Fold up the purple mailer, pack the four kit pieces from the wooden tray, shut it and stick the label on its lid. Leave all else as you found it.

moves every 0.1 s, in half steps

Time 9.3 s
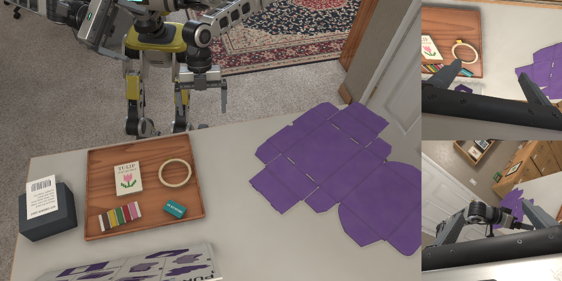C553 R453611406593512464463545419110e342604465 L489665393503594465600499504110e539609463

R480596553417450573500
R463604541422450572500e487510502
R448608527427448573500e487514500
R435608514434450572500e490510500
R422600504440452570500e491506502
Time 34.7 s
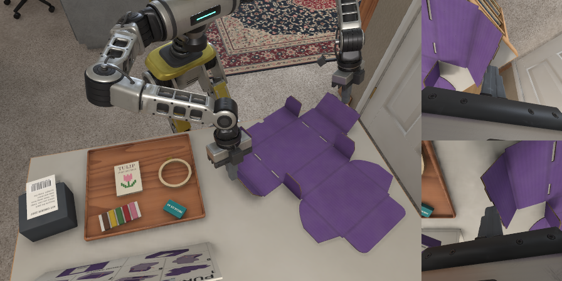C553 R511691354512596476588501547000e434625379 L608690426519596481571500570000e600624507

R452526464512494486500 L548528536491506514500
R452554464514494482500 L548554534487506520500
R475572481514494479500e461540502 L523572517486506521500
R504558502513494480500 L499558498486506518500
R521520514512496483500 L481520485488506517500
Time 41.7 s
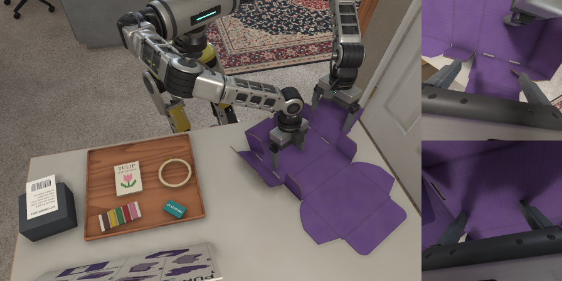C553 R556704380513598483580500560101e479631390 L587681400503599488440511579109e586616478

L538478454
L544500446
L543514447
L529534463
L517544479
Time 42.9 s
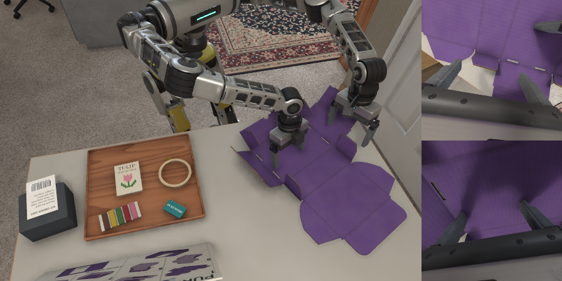C553 R556704380513598483580500560101e479631390 L597685388503599487440513579109e578626465

hold
hold
hold
L486478518501500502500
L472456539504502502500e527446542
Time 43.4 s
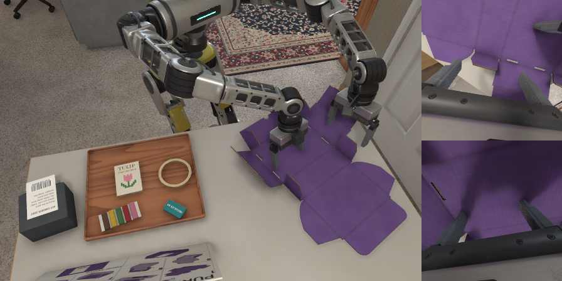C553 R556704380513598483580500560101e479631390 L596684389503599487440512579109e579624466

L461454555505502504500
L453470564506502505500
L451480568506502505500
L450480570506502505500
L449480569506502505500
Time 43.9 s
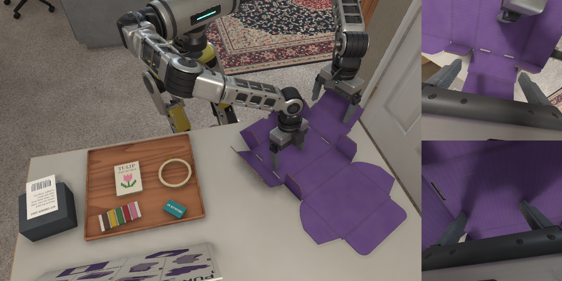C553 R556704380513598483580500560101e479631390 L584675406500600492441507581109e587612482

L451484568506500505500e513470550
L455502560508500507500
L465524549508502507500
L479544529
L494554509
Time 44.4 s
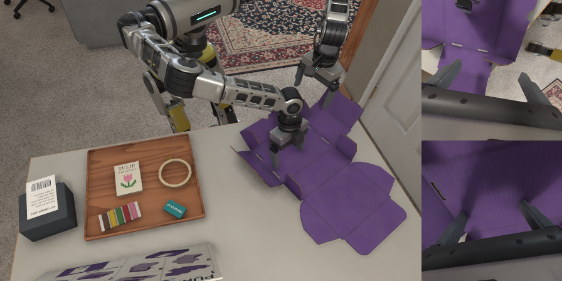C553 R556704380513598483580500560101e479631390 L574678420496600496442501582109e591609491

L500556500
L500554500
L499548498
L500536497
L509512488
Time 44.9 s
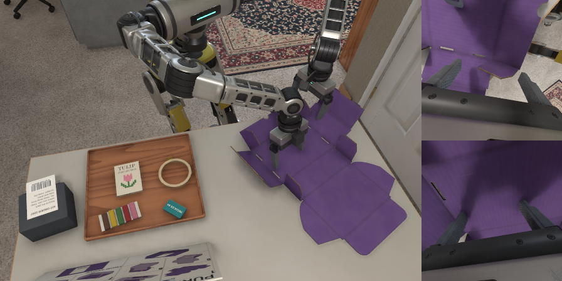C553 R556704380513598483580500560101e479631390 L574690420496600497442500582109e592615489

L516488478
L520478470501500502500e489496478
L523482467504500502500e485498474
L525488463
L525494463
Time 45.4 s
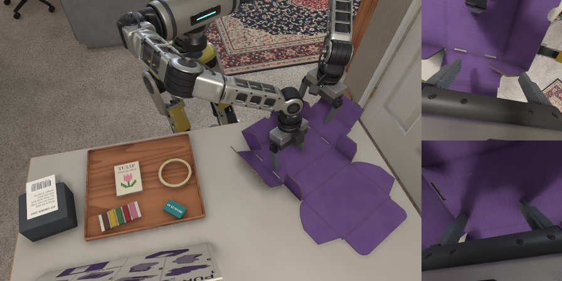C553 R556704380513598483580500560101e479631390 L578686413495600499442498582110e589615483

L528498461495500496500
L529498458487500492500
L528502461483500488500
L527508462483500488500
L523514467488500491500
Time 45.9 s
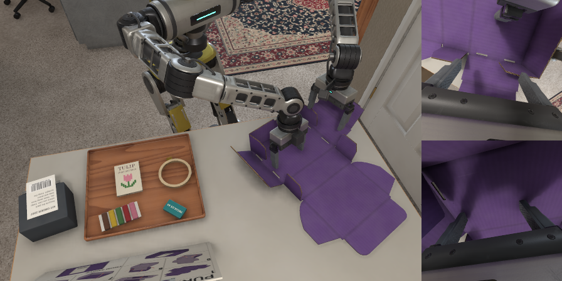C553 R556704380513598483580500560101e479631390 L585685403501599489443509581110e587617479

L518518474
L511516484
L506506491
L505478494
L509452488
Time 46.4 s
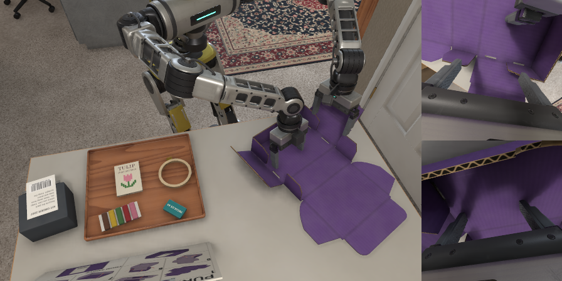C553 R556704380513598483580500560101e479631390 L588685399502599488443511581110e586618477

L523456470
L535478453
L542500446
L541514449
L528534464499500498500
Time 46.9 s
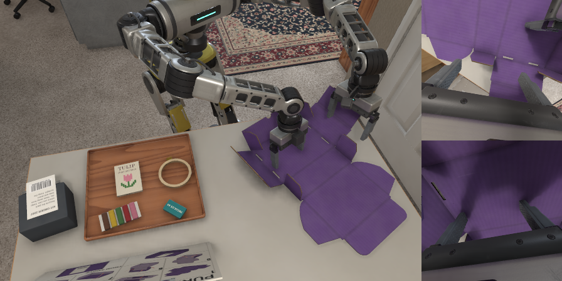C553 R556704380513598483580500560101e479631390 L596680388502599487443512581109e578623465

L514544479
L508532491
L505514496
hold
hold
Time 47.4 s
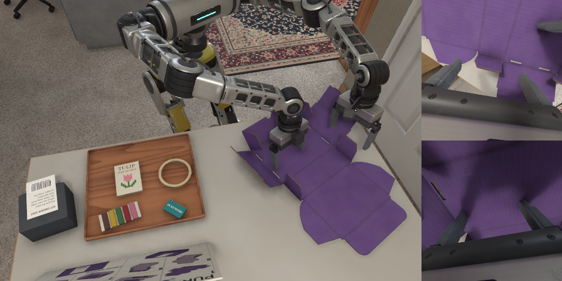C553 R556704380513598483580500560101e479631390 L598686386503599486443513581109e576628462

L502526499
L502548499501500502500
L500558500
L499550498501500502500
L497546502
